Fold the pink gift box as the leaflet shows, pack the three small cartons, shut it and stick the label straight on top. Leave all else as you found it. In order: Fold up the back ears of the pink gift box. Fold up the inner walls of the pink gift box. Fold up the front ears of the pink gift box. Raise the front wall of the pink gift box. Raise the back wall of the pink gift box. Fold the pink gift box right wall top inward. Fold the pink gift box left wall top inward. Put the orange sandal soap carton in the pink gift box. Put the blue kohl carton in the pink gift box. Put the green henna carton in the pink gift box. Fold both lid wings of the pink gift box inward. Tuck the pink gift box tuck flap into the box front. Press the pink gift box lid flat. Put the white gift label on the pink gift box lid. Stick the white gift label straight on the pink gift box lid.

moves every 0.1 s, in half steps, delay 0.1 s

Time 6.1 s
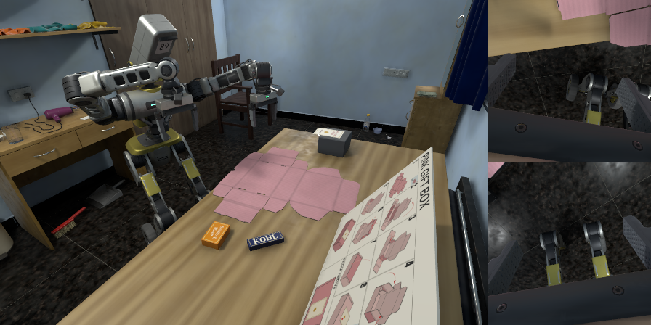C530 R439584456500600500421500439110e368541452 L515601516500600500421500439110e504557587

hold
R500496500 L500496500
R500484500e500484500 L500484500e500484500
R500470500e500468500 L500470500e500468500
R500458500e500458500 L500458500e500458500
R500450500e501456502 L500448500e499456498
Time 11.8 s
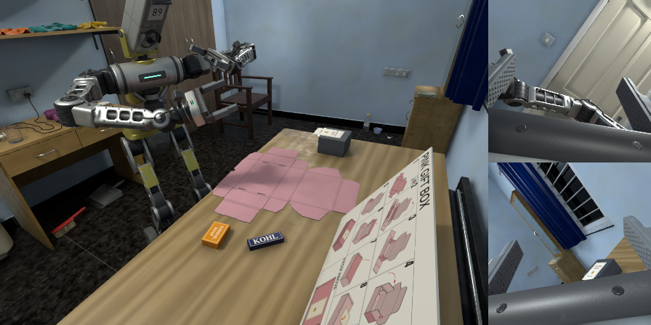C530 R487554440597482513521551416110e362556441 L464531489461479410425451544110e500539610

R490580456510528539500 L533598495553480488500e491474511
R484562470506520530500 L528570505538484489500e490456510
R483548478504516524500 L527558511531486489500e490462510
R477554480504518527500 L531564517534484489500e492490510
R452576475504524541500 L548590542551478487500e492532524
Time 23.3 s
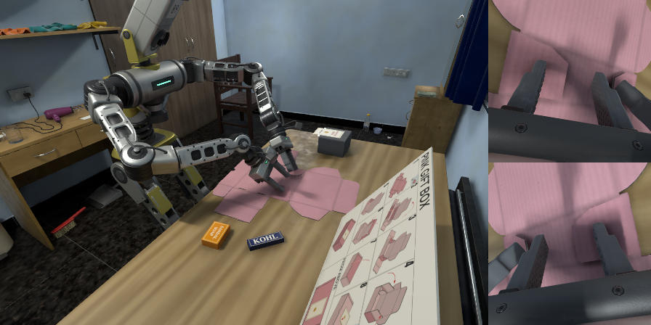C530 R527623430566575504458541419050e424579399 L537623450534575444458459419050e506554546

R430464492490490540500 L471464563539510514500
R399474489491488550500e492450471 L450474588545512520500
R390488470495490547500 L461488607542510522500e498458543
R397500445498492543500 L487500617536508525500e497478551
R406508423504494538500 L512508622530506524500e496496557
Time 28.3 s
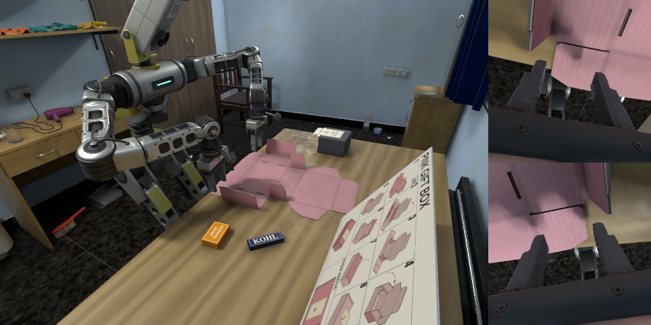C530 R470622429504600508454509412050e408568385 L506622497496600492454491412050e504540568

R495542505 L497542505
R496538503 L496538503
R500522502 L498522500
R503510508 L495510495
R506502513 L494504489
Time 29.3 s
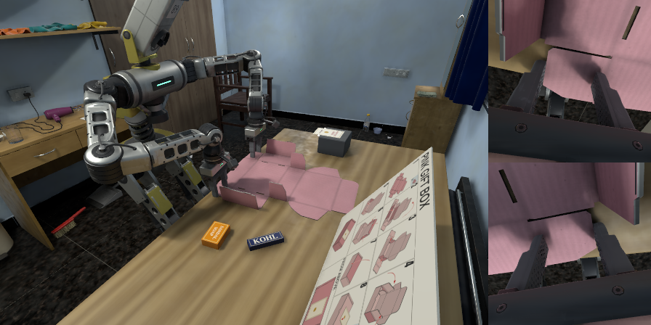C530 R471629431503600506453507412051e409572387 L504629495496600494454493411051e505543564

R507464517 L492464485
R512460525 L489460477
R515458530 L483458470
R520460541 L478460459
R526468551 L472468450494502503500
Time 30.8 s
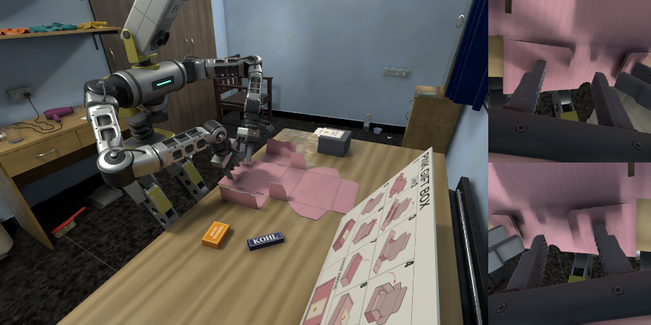C530 R482625454520591537458542420050e413578392 L492625473481591463458458420050e506549561

R495492491480506485500 L505492509498494474500e500464500
R489480479461512469500 L509480521497490450500
R484478472452512461500 L512478528495488440500
R483486470452512461500 L517488532495486438500
R485494464450514461500 L523494533495484436500
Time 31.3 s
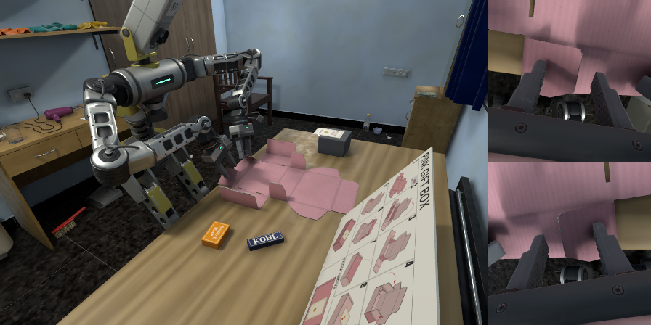C530 R480621450542590508460527413050e411576390 L494622478516591461451473417050e506542562

R482500458447516459486 L525500535494484432486e504538475
R484502462452514461500e499530510 L523500531493486438500e503540467
R487502470461512467500e501522510 L518498526494490448500
R493498483475506479500e499514510 L513498518497494466500
R497500492489502492500e499510504
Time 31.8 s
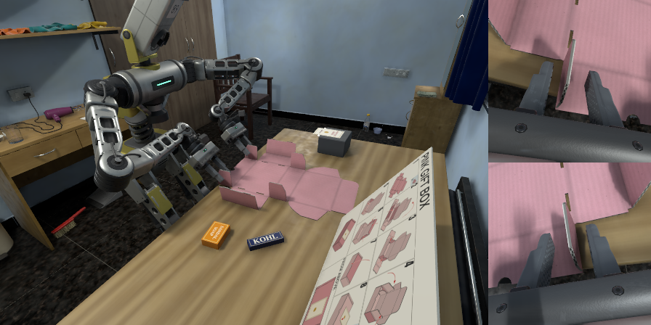C530 R475622441568567468454505411036e409581392 L499621486564567462453495412036e506551557

Re500502502 L502500502499498496500
hold
hold
R500500500500500500479 L500502500502500500479
R502500500 L502502500e501506508
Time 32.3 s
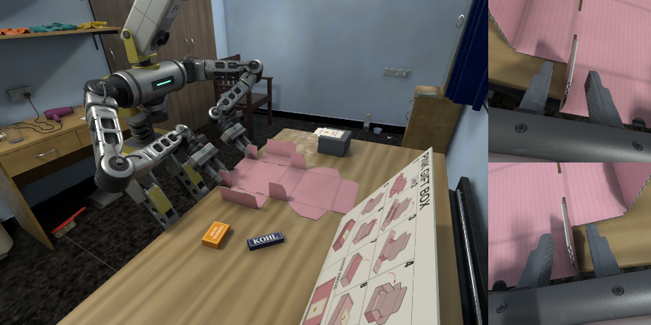C530 R475621440569564466454503411016e409583392 L500621487567564462454497412018e506553555

R502500502500502500484 L502500500500502502482e498508514
L502500500e498506510
R500500500502500502500 L500500500500500502500
R497500496505500509500 L499498496505500509500
R495498493511502519500 L499496492511500519500
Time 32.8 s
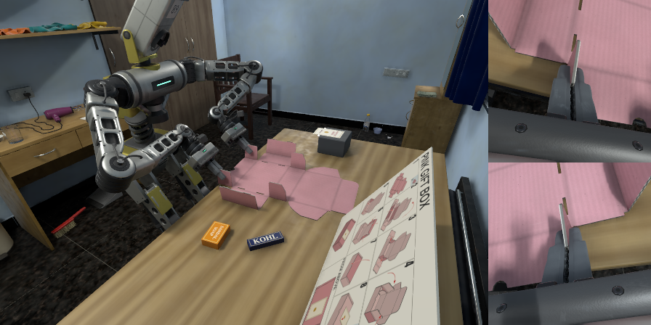C530 R475621440568566467453504412002e409583392 L500621487566566463453497412002e506554557

R492496487517502534500 L496496488519502534500
R489494483525502547500e503460481 L494494485525502547500e502446498
R489496479528502554500 L493496481530502552500
R487498480529502556500 L493496481530502554500
R487500480531502556500 L493500481530500554500
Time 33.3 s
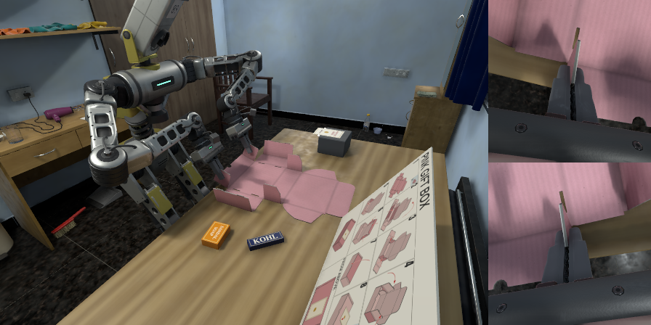C530 R474619436538591482450503413002e410575389 L499619483536591478452497412002e506543557

R487502480531504556500 L493502479532500554500
R487506480531502556500 L493506479532502554500
R487508480531502556500 L493510479532502554500
R485512482531502556500 L491514479532502552500
R485516482533502556500e535502521 L489516479532502552500
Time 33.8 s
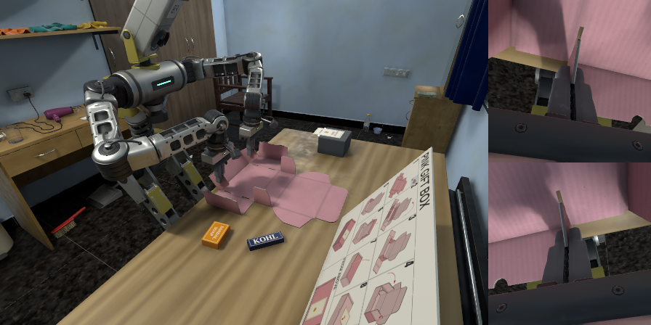C530 R471619431490599509447502416002e414571389 L498619477486599506452498413002e506544545

R483518482530500554500e539490520 L489520481532500550500
R484520484530500550500e543482520 L489522481529500546500
R486518488524500539500e537484519 L490520485524500537500
R486516490516500528500e529490516 L488518490516500524500
R491512495508498515500 L491514495508498511500
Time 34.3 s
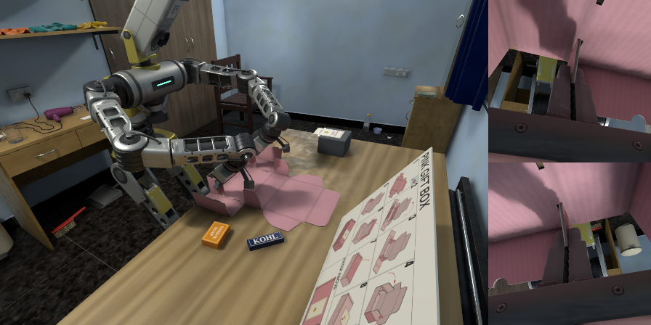C530 R468622427451580534445501417002e424568394 L496622472447579530450499413002e499557521

hold
hold
L498510500500500498540
L498510500500500498540
L498506502500500498530
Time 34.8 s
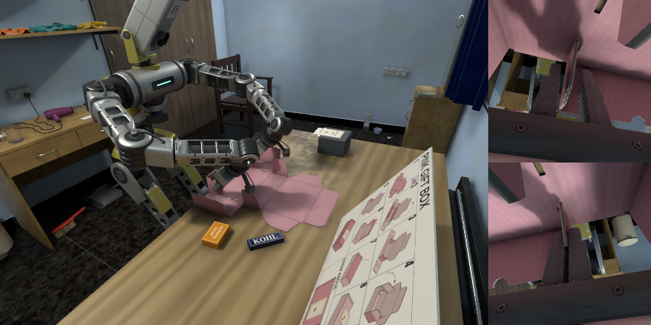C530 R468622426447577536445501417002e426568396 L495623471444577532450499413035e497560516

hold
L502500500500500498500
L508502497491500481500
L513502494478500461500
R496508501498500500500 L519500491468500448500e535440574
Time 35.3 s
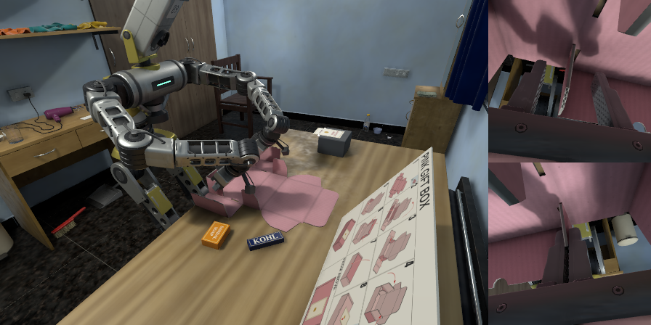C530 R468622426447577536445501417002e426568396 L496624471452583527450500413050e498558519

L520502487463502439500
L520502487462502433500
L520502487460502433500
L520502487460502433500
L520502487460504435500e500470514
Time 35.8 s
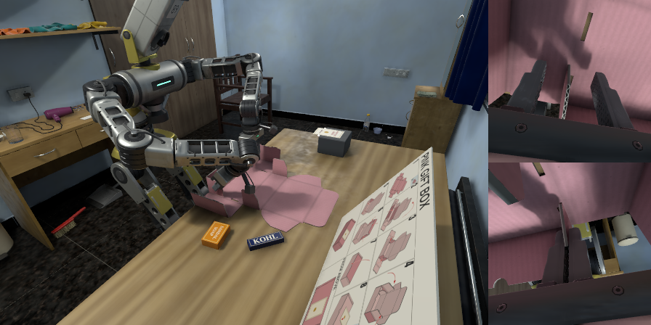C530 R468622426447577535445500417002e426568396 L502624468510599494449500414050e505543537

L518502485463504439500e500486502
L518502487463502441500e499516490
L516506487468502450500e501534490
L509514491481500470500e501538490
R498508500500500500538 L505516495492500487500e499526490
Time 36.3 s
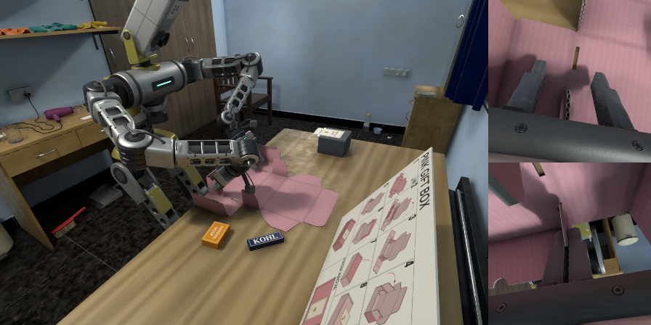C530 R468622426447577536445500417002e426568396 L507625465556576465447500415050e505543537

L502512498497500496500e499510494
hold
hold
R509500493497500496500
R531494477494498489500
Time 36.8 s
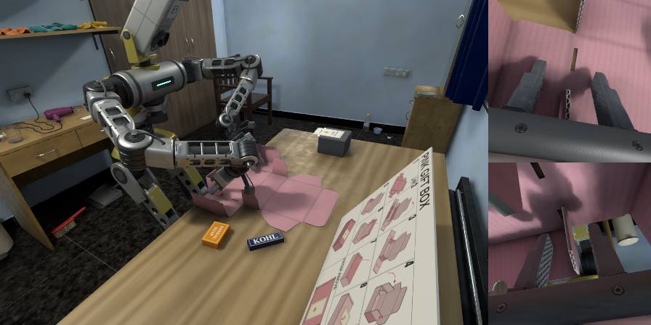C530 R467623426447577536445500417040e426568396 L506626465557574464447499415050e505545536

R555490462489498481500
R572488451488498475500
R581490446488498472490
R587496447488498473500
R580500454489498477500
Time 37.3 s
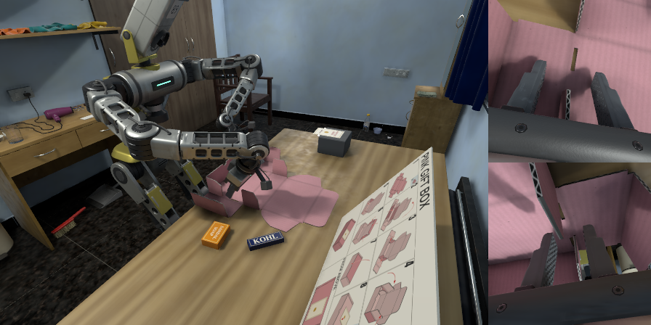C530 R484621415464589527446504416030e432564399 L506626465557574464447500415050e505545536

R560502467491500483500
R538504480494500489500
R519504491
hold
hold
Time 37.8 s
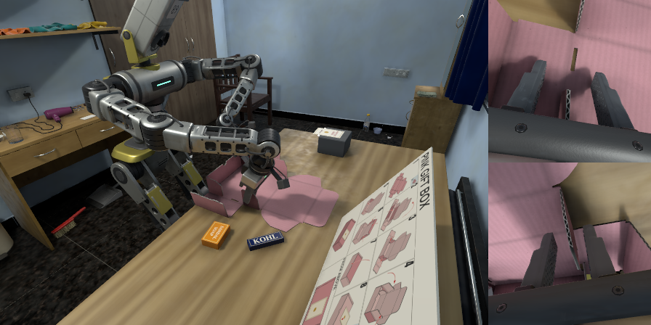C530 R496621409474594522447505415030e440561407 L506626465557574464447499415050e505545536

hold
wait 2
R502502498
hold
hold
R500502500500500500485
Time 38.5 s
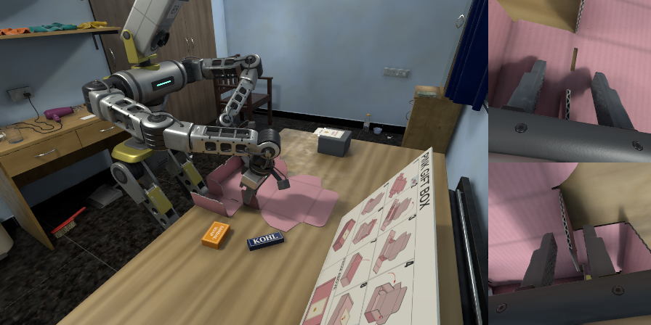C530 R496621408474594522447505415030e440561407 L506626465557574464447499415050e505545536

R500502500500500500470
hold
R500500500500500498500
R498498500492500489500e475492465
R494494503487500480500
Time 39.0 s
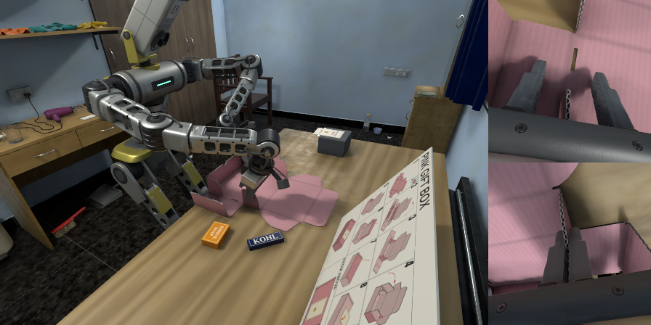C530 R496621409475595521447505415002e439561406 L506626465557574464447499415050e505545536

R490494503481500470500
R489494506476500463500
R487494506476500461500
R485496508473500457500
R481498509466500448500
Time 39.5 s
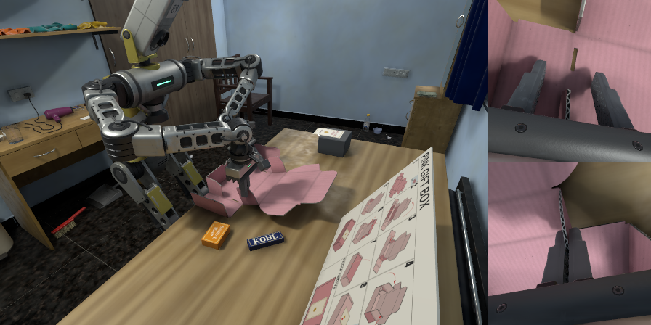C530 R493619411506600502449504414002e422559391 L506626464557574464447499415050e505545536

R477500511463500443500e426502464
R477504511463498443500e440502475
R480506513465498444500e453512485
R482506513471498454500
R487506510479498465500
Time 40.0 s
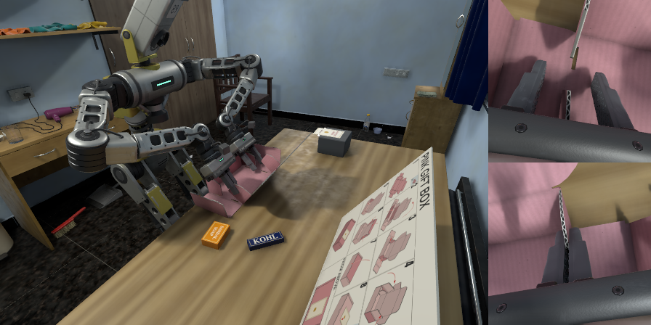C530 R487619414554579471450503413002e405561382 L506626464557574464447499415050e505545536

R499502504495498491500
R510498499511498517500
R517496493521498535500
R521498491527498545500
R523500489529500548500
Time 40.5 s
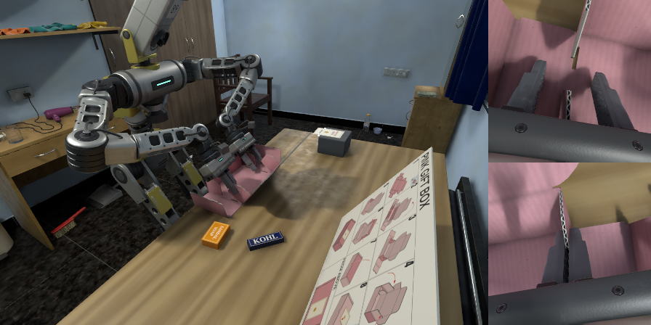C530 R488619413544587478451503413002e407559383 L506626465557574464447500415050e505545536

R521502489529500546500
R517504491526500541500
R513504494521500531528
R508504499511500517500e526494512
R504502499503500506500
